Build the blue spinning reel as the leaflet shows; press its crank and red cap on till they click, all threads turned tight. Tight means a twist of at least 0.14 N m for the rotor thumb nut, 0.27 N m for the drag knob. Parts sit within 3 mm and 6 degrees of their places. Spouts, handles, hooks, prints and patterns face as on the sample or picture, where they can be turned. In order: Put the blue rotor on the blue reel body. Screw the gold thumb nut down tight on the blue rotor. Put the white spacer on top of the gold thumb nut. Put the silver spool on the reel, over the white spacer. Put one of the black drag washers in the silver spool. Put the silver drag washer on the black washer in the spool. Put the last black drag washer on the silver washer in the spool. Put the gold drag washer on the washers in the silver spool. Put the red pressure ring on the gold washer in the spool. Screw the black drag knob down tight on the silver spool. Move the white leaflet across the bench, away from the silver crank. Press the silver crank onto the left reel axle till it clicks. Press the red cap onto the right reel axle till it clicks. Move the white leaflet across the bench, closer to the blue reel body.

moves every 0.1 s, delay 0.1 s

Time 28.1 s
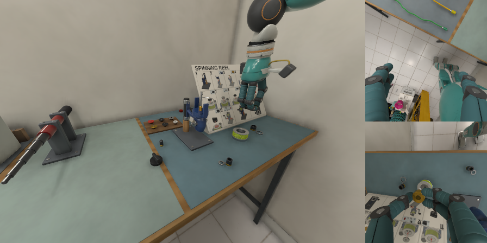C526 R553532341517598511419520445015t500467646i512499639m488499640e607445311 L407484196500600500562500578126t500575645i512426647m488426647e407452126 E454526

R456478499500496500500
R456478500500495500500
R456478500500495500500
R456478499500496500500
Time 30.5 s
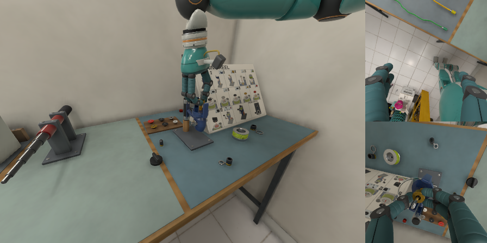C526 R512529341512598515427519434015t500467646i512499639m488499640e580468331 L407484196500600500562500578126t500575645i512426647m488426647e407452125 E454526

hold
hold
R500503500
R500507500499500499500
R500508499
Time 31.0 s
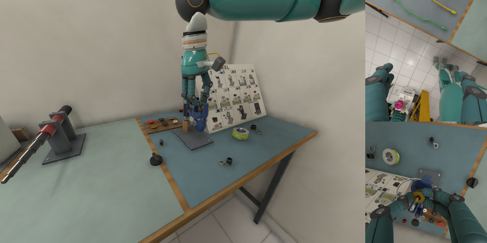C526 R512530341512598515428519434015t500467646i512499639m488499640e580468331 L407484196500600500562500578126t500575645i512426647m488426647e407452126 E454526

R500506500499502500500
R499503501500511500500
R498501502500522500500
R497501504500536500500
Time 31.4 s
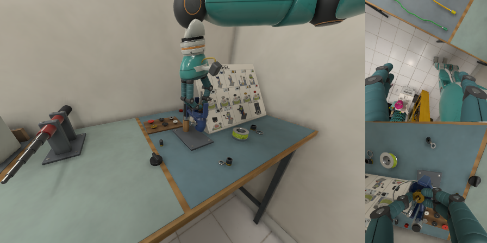C526 R512532341515598512420519443015t500467646i512499639m488499640e578470331 L407484196500600500562500578126t500575645i512426647m488426647e407452125 E454526

R497500506500546500500
R499500507499550500500
R500500507500550500500
R501500505500541500500e498499500
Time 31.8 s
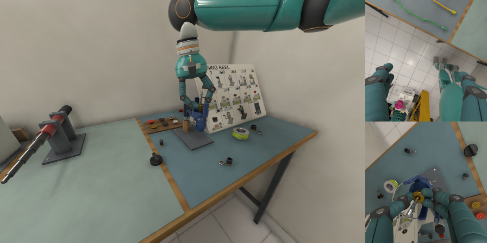C526 R511532344519598500402519507015t500467646i512499639m488499640e574473332 L407484196500600500562500578126t500575645i512426647m488426647e407452125 E454526

R501500504500529500500m500494497
R500500502500515500500
R500500500500505500500 L500501500
hold
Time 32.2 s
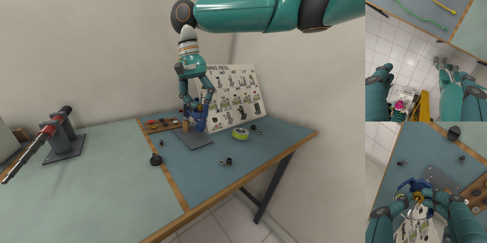C526 R511533345518598493411519542015t500467646i512499639m488499640e574473333 L407484196500600500562500578126t500575645i512426647m488426647e407452126 E454526

Ri500495498
Rt500491500i500498500m500498499
Rt500489500i500497499
Rt500488501i500496499
Rt500492499i500496498
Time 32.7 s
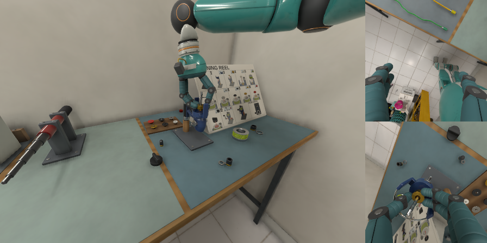C526 R511532345518598493411519542020t500461646i512498639m488499640e574473332 L407484196500600500562500578126t500575645i512426647m488426647e407452126 E454526

Rt500497499i500496498
Rt500500499i500496498
Rt500502499
Rt500502500i500500499
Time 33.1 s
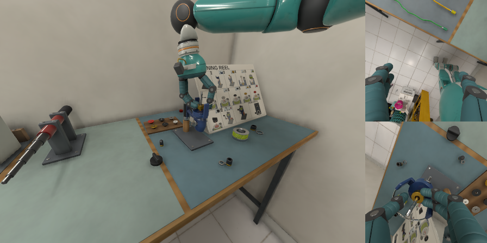C526 R511533345518598493411519542025t500455646i512497639m488499640e574473332 L407484196500600500562500578126t500575645i512426647m488426647e407452126 E454526

Rt500503501i500501499
Rt500501501
Ri500501499
Rt500499500
Ri500499500
R500500500
R496501502499500500500
R493501503499499500500
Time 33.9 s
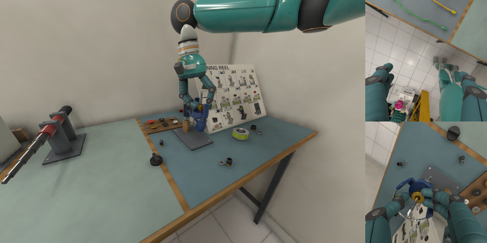C526 R511532345518598493411519542024t500457646i512498639m488499640e574473333 L407484196500600500562500578126t500575645i512426647m488426647e407452126 E454526

R492500498499494500500
R492499492500487500500
R490499487501480501500t500501499
R487499485501474502500t500503499
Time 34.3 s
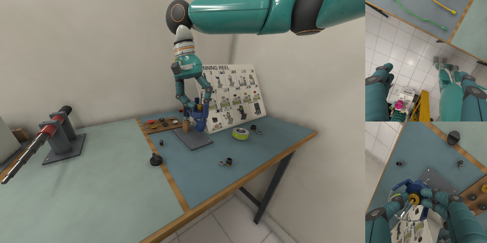C526 R508533344519598493408520532025t500456646i512498639m488498639e571474333 L407484196500600500562500578126t500575645i512426647m488426647e407452126 E454526

R485500487500471502500t500506499
R485500492500472502500t500509499
R488499500500476502500t500511499
R492499507500481501500t500510499
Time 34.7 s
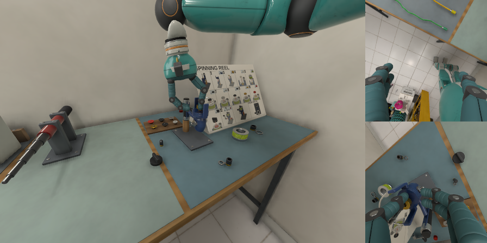C526 R502533338517599501402517493023t500457645i512498639m488498639e567475334 L407484196500600500562500578126t500575645i512426647m488426647e407452126 E454526

R498500512500489500500t500504500
R503501513500496500500t500496501
R507500512t500493501
R511500508t500493501
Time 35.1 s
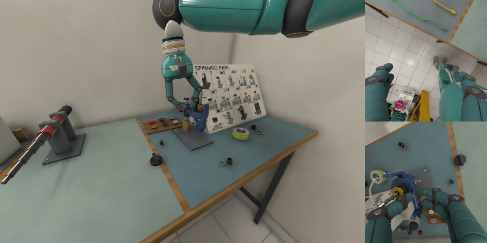C526 R501532342516599504405516475016t500465645i512498639m488498639e566475334 L407484196500600500562500578126t500575645i512426647m488426647e407452126 E454526

R514500504t500489500
R516501500t500484500
R515501494t500479499
R513500488t500479498
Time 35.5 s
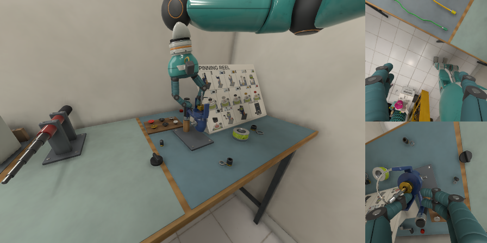C526 R505532345515599504405515474020t500460645i512498639m488498639e571474333 L407484196500600500562500578126t500575645i512426647m488426647e407452125 E454526

R507499486t500494500
R502500487t500508501
R496501488t500522501
R492500489t500517501
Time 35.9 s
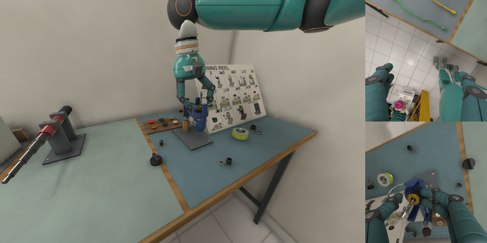C526 R509532340515599504405516475035t500446645i512498639m488498639e575473332 L407484196500600500562500578126t500575645i512426647m488426647e407452126 E454526

R489500492t500507500
R486500496t500506499
R485500502t500506499
R486500508t500506499e487499502
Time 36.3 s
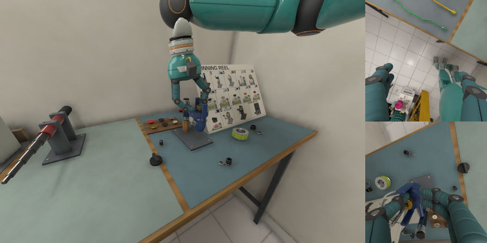C526 R505533336516599504405516475023t500458646i512498639m488498639e570475333 L407484196500600500562500578126t500575645i512426647m488426647e407452126 E454526

R489500513t500503499
R494500515t500497500
R501500514t500493501
R506500513t500489501
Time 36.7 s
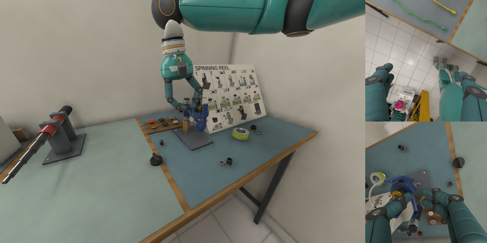C526 R500533340516599504404516475017t500463645i512498639m488498639e566475334 L407484196500600500562500578126t500575645i512426647m488426647e407452126 E454526

R511500511t500486501
R515501507t500482501
R517500500t500481500
R515500495t500486499
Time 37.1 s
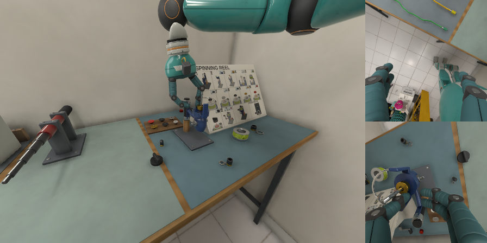C526 R504533345515599504405516475025t500456646i512498639m488498639e569474333 L407485196500600500562500578126t500575645i512426647m488426647e407452125 E454526

R511500492t500502499
R507501489t500511500
R503500488t500513500
R498500487t500509500
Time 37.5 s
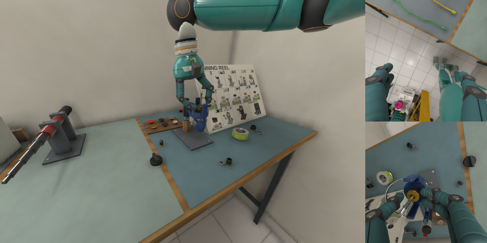C526 R509533342515599504405516475032t500449645i512498639m488498639e574473333 L407484196500600500562500578126t500575645i512426647m488426647e407452126 E454526

R494500489
R490500491t500504500
R486500495t500507500
R485500500t500510500
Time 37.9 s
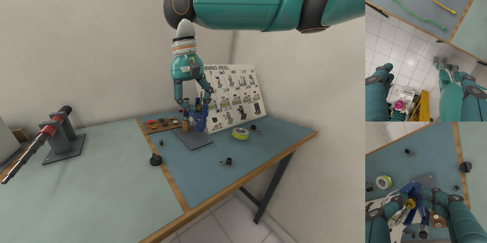C526 R507533337515599504404516475026t500455645i512498639m488498639e572473333 L407484196500600500562500578126t500575645i512426647m488426647e407452126 E454526

R486500506t500512499
R488500511t500510499
R493500515t500504499
R499500515t500495501
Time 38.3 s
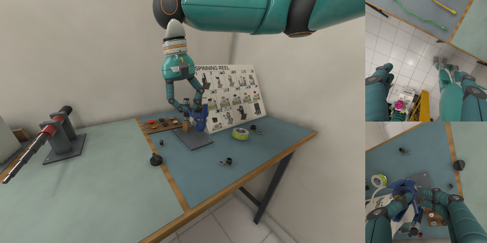C526 R501533338516599504404516475015t500466645i512498639m488498639e567475334 L407484196500600500562500578126t500575645i512426647m488426647e407452126 E454526

R504500513t500492501
R509500510t500492501
R512500507t500492500
R515501503t500487500
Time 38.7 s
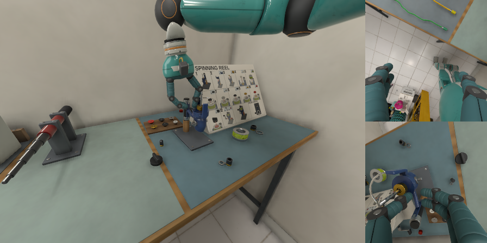C526 R502533344515599504404516475016t500464645i512498639m488498639e567475334 L407484196500600500562500578126t500575645i512426647m488426647e407452126 E454526

R516501497t500483499
R515501491t500481499
R510500487t500487498
R505499487t500503500
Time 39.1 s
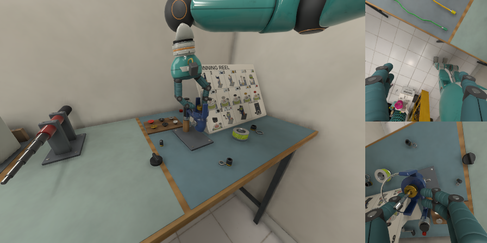C526 R508533343515599504405516475032t500449645i512498639m488498639e573473333 L407484196500600500562500578126t500575645i512426647m488426647e407452125 E454526

R500500488t500511501
R495501488t500512502
R491500490t500508501
R488500494t500505500
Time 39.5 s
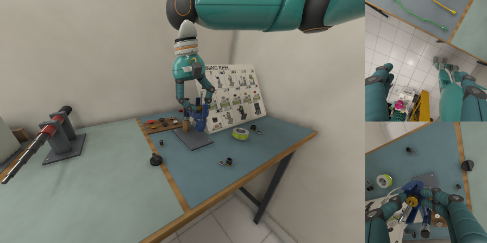C526 R508533338515599504405516475027t500454645i512498639m488498639e574473333 L407484196500600500562500578126t500575645i512426647m488426647e407452126 E454526

R485500498t500508500
R484500503t500512499
R486500509t500514499
R491500514t500511498
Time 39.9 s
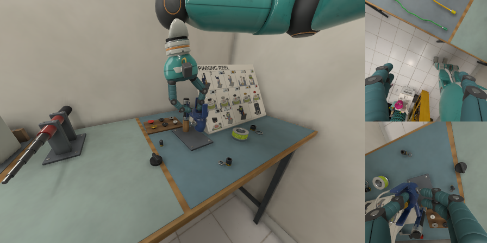C526 R502533336516599503404516475022t500459646i512498639m488498639e568475334 L407484196500600500562500578126t500575645i512426647m488426647e407452126 E454526

R498500515500498500500t500499500
R503500513501495500500t500492501
R509500507501487499500t500491501
R514501501501480498500t500494501
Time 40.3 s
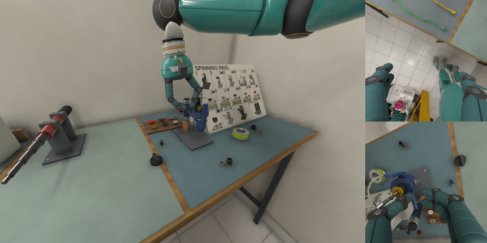C526 R501533342515599505405516472016t500464645i512498639m488498639e566475334 L407484196500600500562500578126t500575645i512426647m488426647e407452126 E454526

R518502496501477498500t500490501
R520502492501477498500t500485500e520490497
R519502490501481498500t500482499
R513500490501487499500t500486498
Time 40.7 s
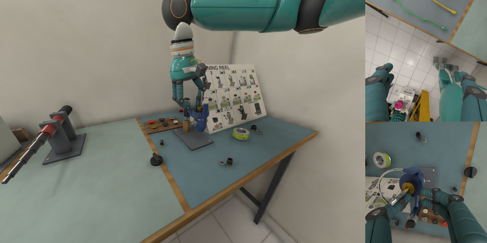C526 R507533342515598511420519443024t500457646i512498639m488498639e573473333 L407484196500600500562500578126t500575645i512426647m488426647e407452125 E454526

R508499497500493499500t500501500
R505500503t500509501
R504500504t500515501
Rt500519500
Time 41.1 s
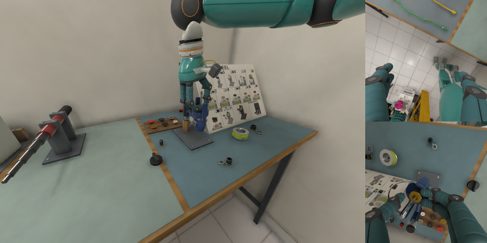C526 R511533340515598514428520433030t500451645i512498639m488498639e577471332 L407484196500600500562500578126t500575645i512426647m488426647e407452126 E454526

Rt500510500
Rt500499500i500500501
Rt500492500
Rt500488499
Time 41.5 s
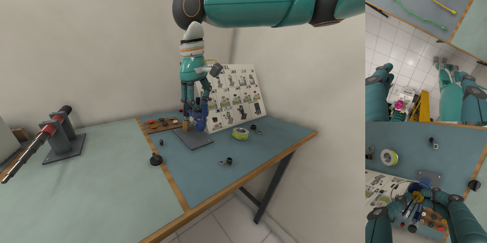C526 R512533341515598513428520433018t500463646i512498639m488498639e578470332 L407484196500600500562500578126t500575645i512426647m488426647e407452126 E454526

Rt500495500m500498499
Rt500501500i500500499
Rt500504500
hold
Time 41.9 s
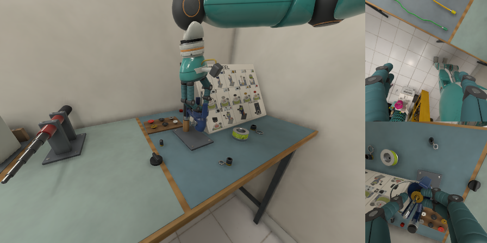C526 R512533340515598513428520433025t500455645i512498639m488498639e578470332 L407484196500600500562500578126t500575645i512426647m488426647e407452126 E454526

Rt500501500
Rt500510500i500498499m500501501
Rt500521501m500498499
Rt500521501m500496497
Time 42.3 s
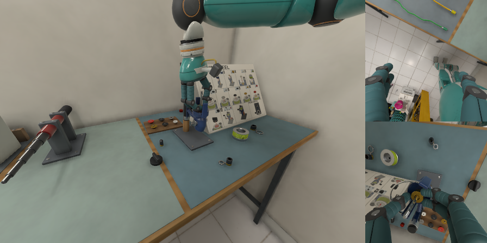C526 R512533340515598513428520433018t500463646i512497638m488498639e578470332 L407484196500600500562500578126t500575645i512426647m488426647e407452126 E454526

Rt500521500i500498499m500494495
Rt500525497i500495497m500491492
Ri500492495m500487490
R498502498t500523495i500489492m500484488
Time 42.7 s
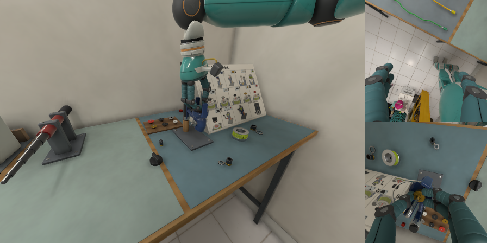C526 R512533341515598514428521434014t500469649i512500640m488501640e578470332 L407484196500600500562500578126t500575645i512426647m488426647e407452126 E454526

Ri500486490m500481487
Ri500483487m500481486
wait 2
R498501499500507501500
R497501501499515501500
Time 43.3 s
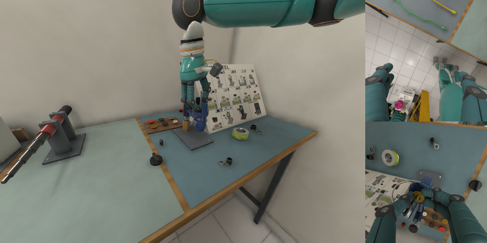C526 R512533341516598514427521435014t500469649i512499639m488500639e578470332 L407484196500600500562500578126t500575645i512426647m488426647e407452126 E454526

R496501502499524501500
R496501504499531501500
R496501504499534501500
R497501505500534501500
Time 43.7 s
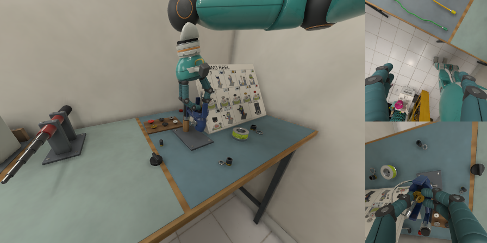C526 R511533342519598506408520467014t500468649i512499639m488500639e575472332 L407484196500600500562500578126t500575645i512426647m488426647e407452126 E454526

R497501504500528501500
R498501503500520501500
R498501502500510501500
hold
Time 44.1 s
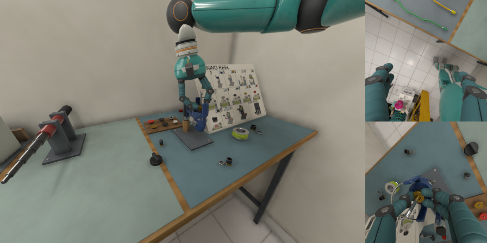C526 R511533343521598500402521503014t500468649i512499639m488500639e573473333 L407484196500600500562500578126t500575645i512426647m488426647e407452126 E454526

R498501500500501500500
hold
hold
R499500501500509501500
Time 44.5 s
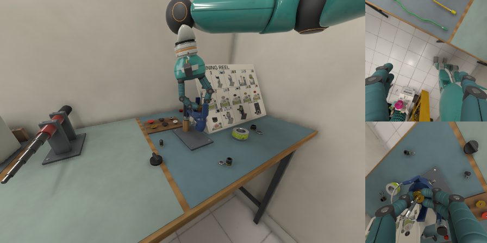C526 R511533343521598499402521504014t500468649i512498638m488500639e572473333 L407484196500600500562500578126t500575645i512426647m488426647e407452126 E454526

R499500503500519502500
R500501505500530501500
R501501506500538501500
R502500506500541501500e506497499
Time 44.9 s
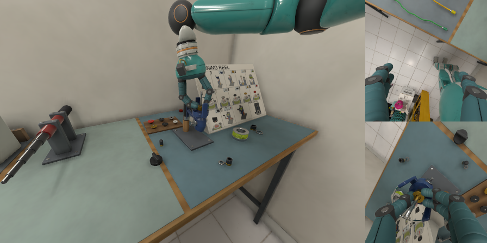C526 R511533345519598492409521537014t500468649i512498638m488500639e573474333 L407484196500600500562500578126t500575645i512426647m488426647e407452126 E454526

R502500506500540501500e508495498
R502500504500533501500
R502500503500524501500
R500500502500513500500
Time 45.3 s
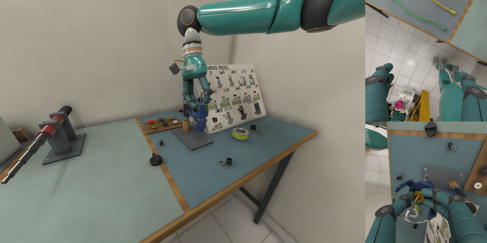C526 R512533347512598483441521578014t500468649i512498638m488500639e576473332 L407484196500600500562500578126t500575645i512426647m488426647e407452126 E454526

hold
R499500501
hold
R499500501501501501500
R500500501501507501500
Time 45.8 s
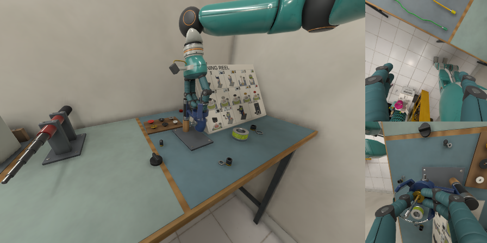C526 R513533347511598482448521583014t500468649i512498638m488500639e576473332 L407484196500600500562500578126t500575645i512426647m488426647e407452126 E454526

R501500502501515500500
R503500502500526500500
R505500502500534501500
R505500502500536500500
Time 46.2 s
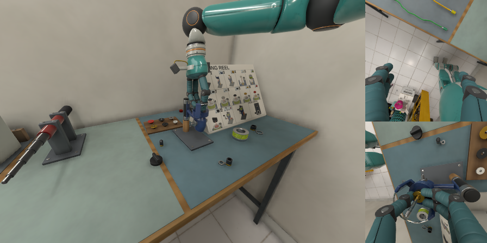C526 R514533347507598481469521593014t500468649i512498638m488500639e579472331 L407484196500600500562500578126t500575645i512426647m488426647e407452126 E454526

R505500501500536500500
R505500500501530500500
R504500500501522500500i500498499m500495498
R503500500500512499500i500497499m500492497
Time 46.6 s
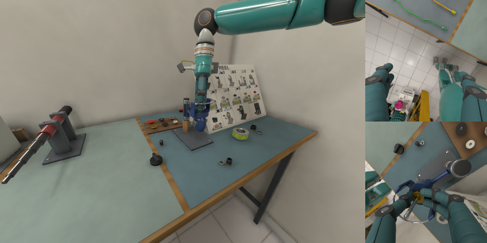C526 R515533347496598480517520596014t500468650i512497638m488500639e586470329 L407484196500600500562500578126t500575645i512426647m488426647e407452126 E454526

Rm500488495
Ri500494497m500484493
R502501501500501500500i500492496m500484492
R502501501i500491495m500483491
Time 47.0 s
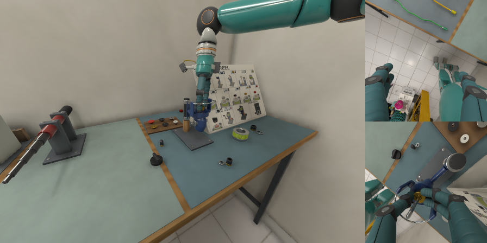C526 R516533347495598481527520594014t500469650i512498639m488501640e587469329 L407484196500600500562500578126t500575645i512426647m488426647e407452126 E454526

hold
Rt500502499i500501500m500495498
Rt500475497m500493497
Rt500475497m500490496
Rt500474496i500502501m500489495
